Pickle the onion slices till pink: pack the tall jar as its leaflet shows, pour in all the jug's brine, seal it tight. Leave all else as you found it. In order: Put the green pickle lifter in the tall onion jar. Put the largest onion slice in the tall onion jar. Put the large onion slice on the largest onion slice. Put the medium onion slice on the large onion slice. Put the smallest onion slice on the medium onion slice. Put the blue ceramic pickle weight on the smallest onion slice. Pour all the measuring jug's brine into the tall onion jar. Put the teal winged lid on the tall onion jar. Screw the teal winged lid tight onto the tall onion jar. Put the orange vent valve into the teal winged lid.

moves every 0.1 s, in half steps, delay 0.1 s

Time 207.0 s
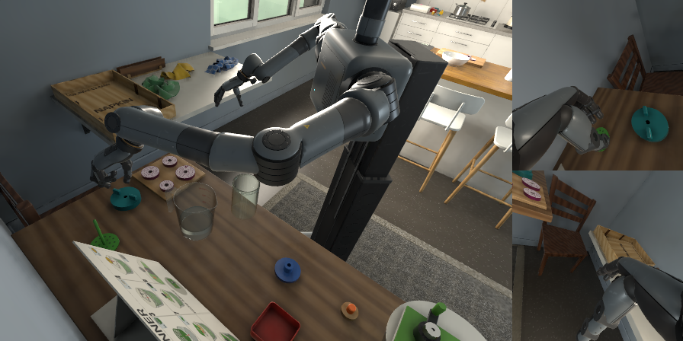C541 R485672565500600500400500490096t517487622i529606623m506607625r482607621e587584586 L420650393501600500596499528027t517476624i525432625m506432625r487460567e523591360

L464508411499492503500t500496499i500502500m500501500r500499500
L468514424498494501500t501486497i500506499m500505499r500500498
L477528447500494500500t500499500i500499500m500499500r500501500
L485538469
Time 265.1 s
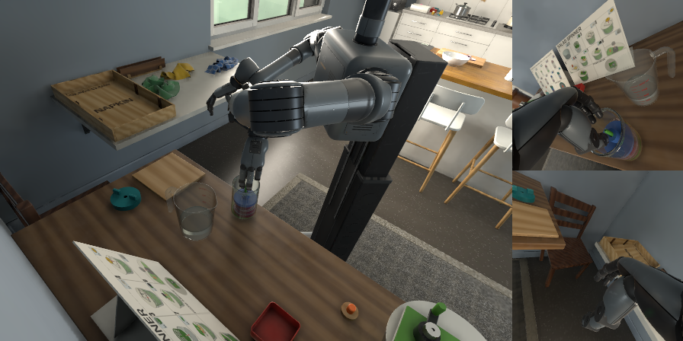C541 R479665529501600494400501501070t517506624i528591625m506594625r483594621e578601584 L512653412500600500508500600032t517477624i526429624m506429625r487459559e519567363

R482484398495510498500e433556475 L506480411500496500500r500501505
R483484395495508498500e426556466 L506494395i500499500r500500504
R483484395495508498500e427558457 L507502393500496500500
R482486398493510499500e424558448 L505504394500496500500
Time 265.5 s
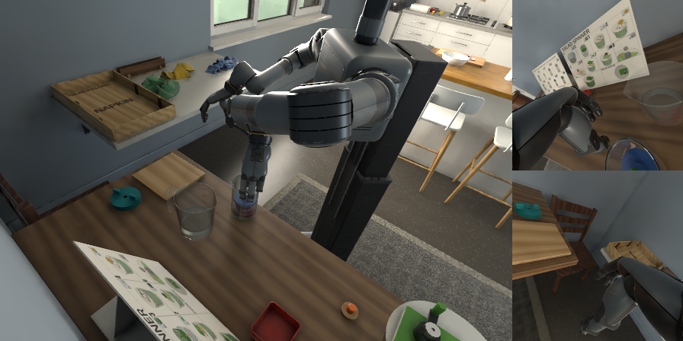C541 R476661506503599490400503509078t517500624i528593625m506594625r483594621e564614577 L513649393500600501505499600038t516481624i526426624m506426625r487460566e534560349

R481486400495510498500 L506502395500496500500
R483486399495508498500 L506502395499496498500
R484484397495508498500 L505502394497496499500
R482484398495508498500 L505504394498496501500
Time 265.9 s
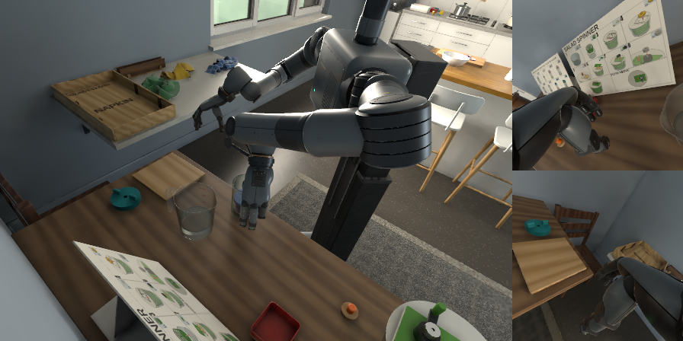C541 R472658484503599486401505515078t517499624i528594625m506594625r483594621e548627564 L514649370501600501502499600038t516481624i526426624m506426625r487460566e558558337

R482484398495510498500 L505504394498496501500
R483486399495510498500e432512413 L505506394500496500500
R483486399496508500500e436504413 L506506397500496500500
R483484399494508501500e441500409 L504504407498496501500
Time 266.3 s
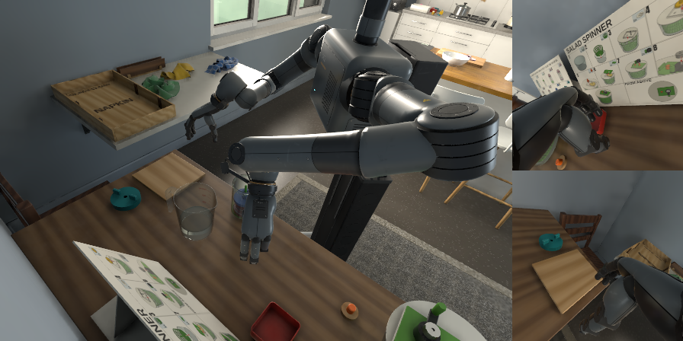C541 R468654462503598482403507522078t517499624i528594625m506594625r483594621e533633545 L516650347501600501499499600038t516481624i526426624m506426625r487460566e578557334

R482484398493510499500e448496405 L503504419498496501500
R482486398495510498500e454488402 L503504432
R483486399495508498500e458482403 L502504448
R483486399495508498500e463478404 L501504471
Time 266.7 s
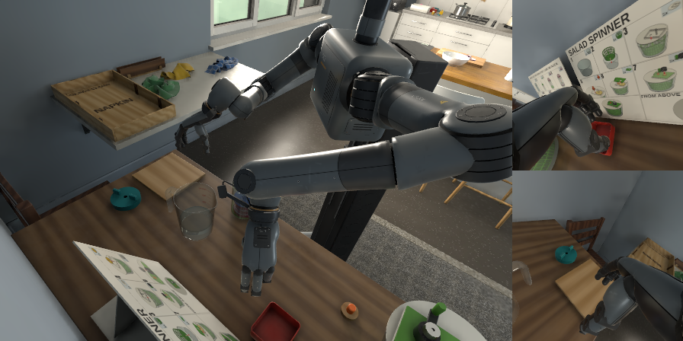C541 R465650439503598478405510529078t517499624i528594625m506594625r483594621e523633525 L517650330501600501498499600038t516481624i526426624m506426625r487460566e588557334

R483484399493510499500e460462411
R483484399494510501500e450438424
R485486403496508500500e448422432 L499502503500498500500
R484488410495508498500e456422435
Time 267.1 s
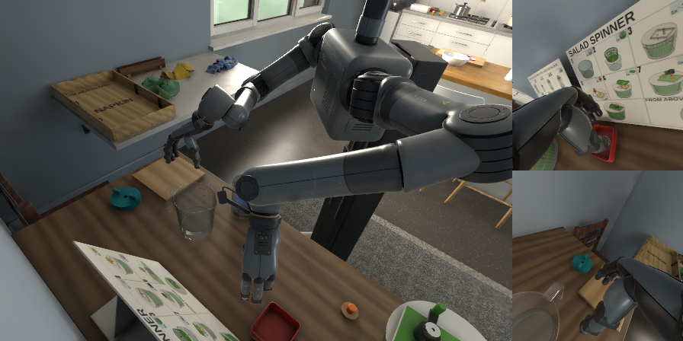C541 R461646417503597475407512535078t517499624i528594625m506594625r483594621e514625506 L517650328501600500497500600038t516481624i526426624m506426625r487460566e589557334

R487494422495508498500e470432441
R489506439496506500500e487454449
R492514455
R496514478496502502500
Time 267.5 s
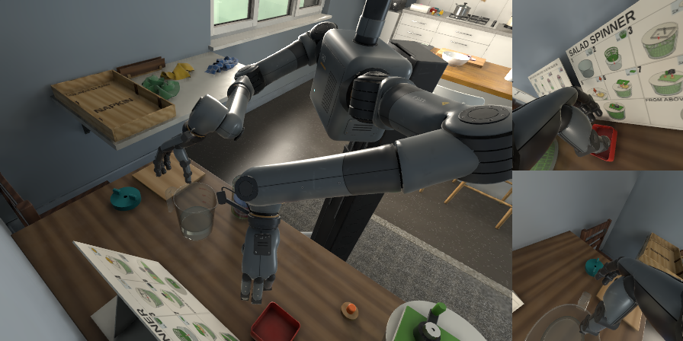C541 R459646401502596472409514539078t517499624i528594625m506594625r483594621e508612493 L517650327501600501497500600038t516481624i526426624m506426625r487460566e589558334

hold
hold
hold
R500502500
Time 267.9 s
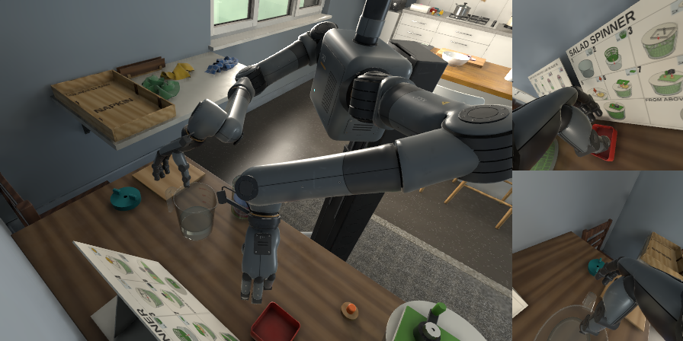C541 R458647400501596471409514540078t517499624i528594625m506594625r483594621e509612490 L517650328501600500497500600038t516481624i526426624m506426625r487460566e589558334

hold
R499504498
R499504498
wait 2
R495516503500498500500
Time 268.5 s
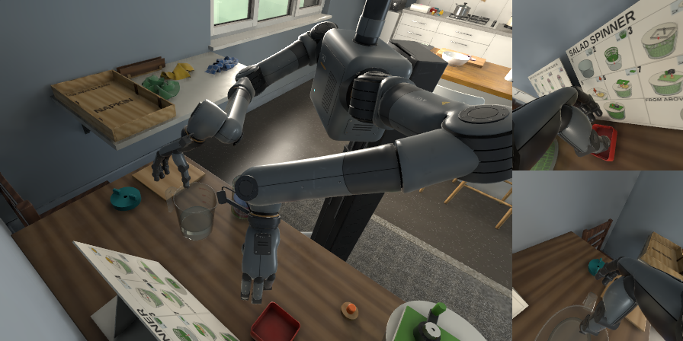C541 R458647399501596471409514540078t517499624i528594625m506594625r483594621e509612490 L517650328501600500497500600038t516481624i526426624m506426625r487460566e589558334

R488530503500496500500
R490544502500496500500
R496552502
R502554499
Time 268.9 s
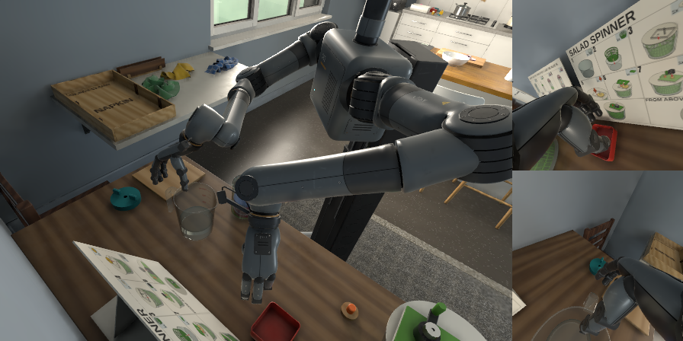C541 R457652400502596471408514538078t517499624i528594625m506594625r483594621e510613490 L517650328501600500497500600038t516481624i526426624m506426625r487460566e589558334

R500548500
R500540500
R500530500
R500516500
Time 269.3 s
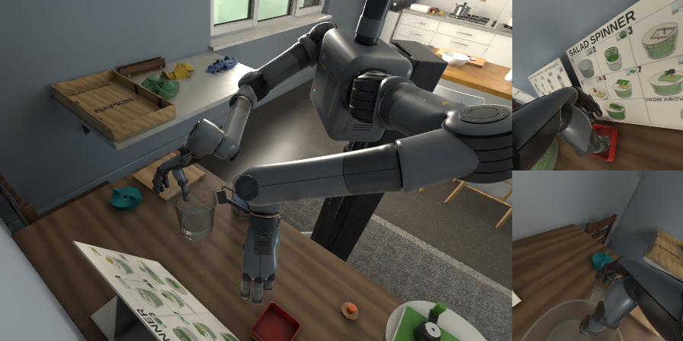C541 R457662400502596471408514538078t517499624i528594625m506594625r483594621e512616490 L517650328501600500497500600038t516481624i526426624m506426625r487460566e589558334

hold
hold
Ri500498500m500497500r500497500
Rt500503500i500496500m500495500r500495500
Ri500496500m500495500
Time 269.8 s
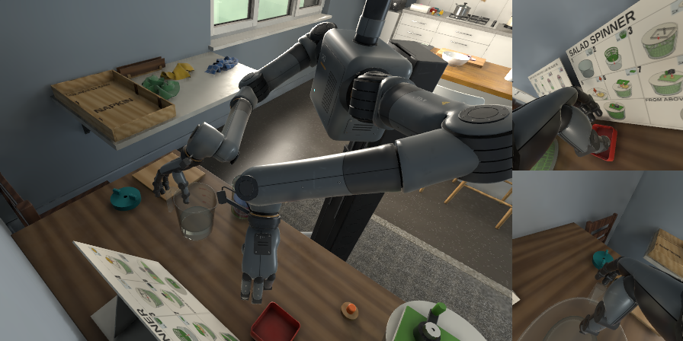C541 R457664400502596471408513538077t517499624i528593625m506593625r483593621e512617490 L517650328501600500497500600038t516481624i526426624m506426625r487460566e589558334

Ri500496500m500495500r500495500
Rt500502500i500496500m500495500r500495500
Rt500502500i500496500m500495500r500495500
Ri500496500m500495500r500495500
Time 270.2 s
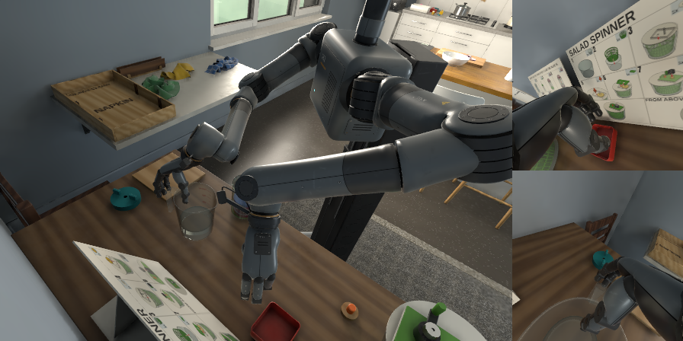C541 R457664400502596471408514538068t517503624i527588625m506586625r484587621e512617490 L517650328501600500497500600038t516481624i526426624m506426625r487460566e589558334

Rt500502499i500496500m500495500r500495500
Rt500502499i500495500m500495500r500495500
Rt500503500i500495500m500495500r500495500
Rt500506500i500495500m500495500r500495500
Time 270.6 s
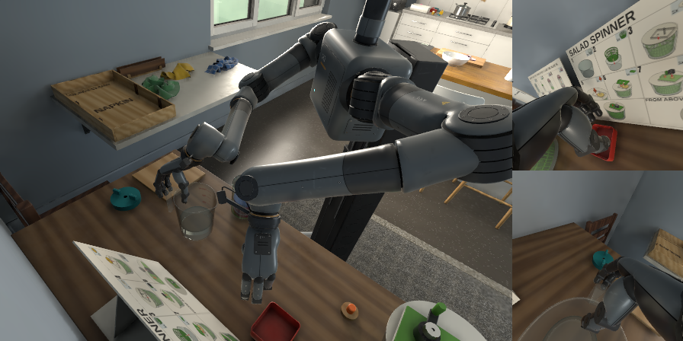C541 R457664400502596471408513538059t517506623i527582625m506580625r484580621e512617490 L517650328501600500497500600038t516481624i526426624m506426625r487460566e589558334

Ri500495500m500495500r500495500
Rt500505500i500495500m500495500r500495500
Rt499505500i500495500m500495500r500495500
Rt499505500i499495500m500499500r500495500
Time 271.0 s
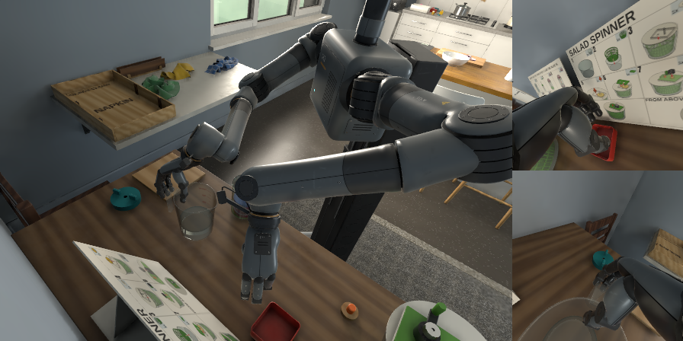C541 R457664400502596471408513538047t517511624i526576625m506574625r485574621e512617490 L517650328501600500497500600038t516481624i526426624m506426625r487460566e589558334

Rt500501500i499495500m500501500r500495500
Rt500502500i500499500m500498500r500496500
Rt501516498i499492498m500493498
Rt502532493i499484496m500489497
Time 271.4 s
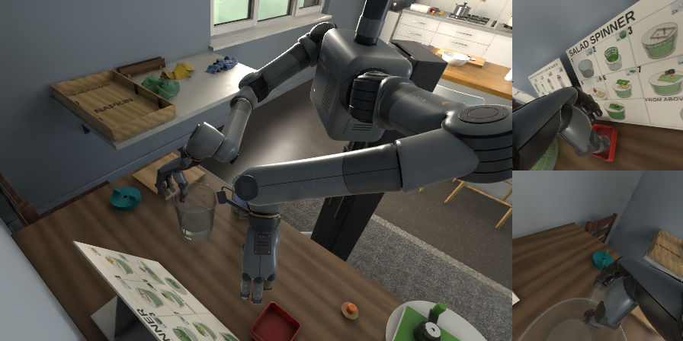C541 R457664400502596471408513538044t517513624i526573625m506574625r486568621e512617490 L517650328501600500497500600038t516481624i526426624m506426625r487460566e589558334

Rt504541487i498478493m500487495
Rt504539488 L500502500
Rt504540487i498476492m500484495r500497500
hold
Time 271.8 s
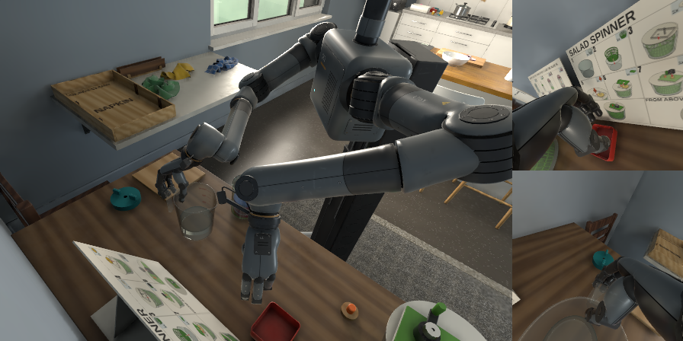C541 R457664400502596471408513538039t516517623i526572625m506573625r486567621e512617490 L517650328501600501497500600038t516481624i526426624m506426625r487460566e589558334

hold
hold
hold
R498498501e491488504
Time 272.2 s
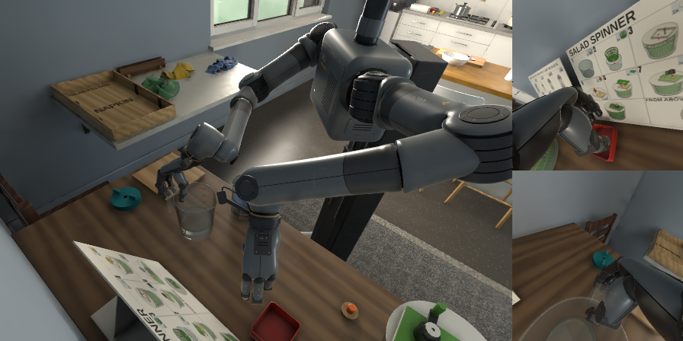C541 R457664400502596471408513538039t516517623i526572625m506573625r486564621e512617490 L517650327501600500497500600038t516481624i526426624m506426625r487460566e589558334

R498488501
R500462500
R502436499498496501500
R511426495497486508500
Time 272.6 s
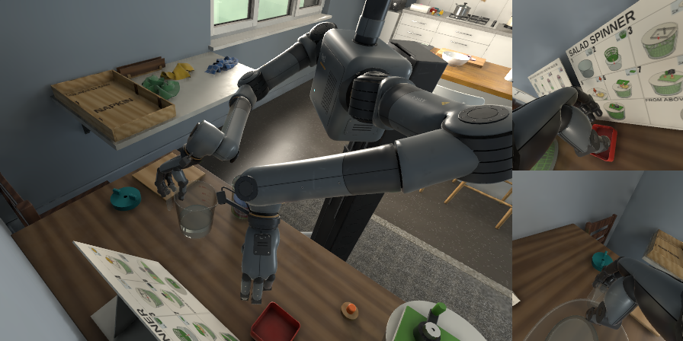C541 R456661400502596471408513538039t514517623i526572625m506573625r486564621e511615490 L517650327501600501497499600038t516481624i526426624m506426625r487460566e589558334

R518430491498478514500t508540487m500483495
R523448487497472517500e482482528
R522464485495470518500e483484530
R522472485496470520500
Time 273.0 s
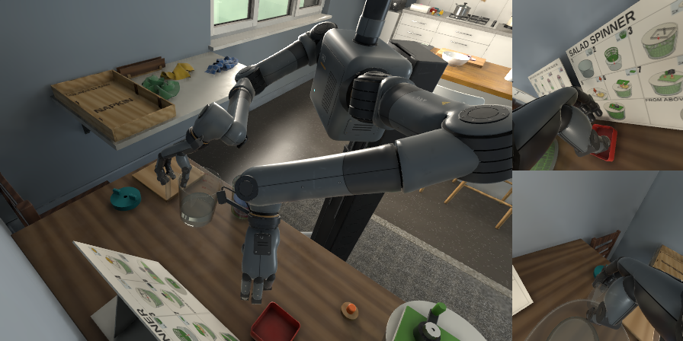C541 R460647398496595470403503524039t515517623i526572625m506573625r486564621e508613495 L517650328501600501497499600038t516481624i526426624m506426625r487460566e589557334

R523474487496470520500
R523474487496470520500
R523474487494470520500
R523474487493470519500
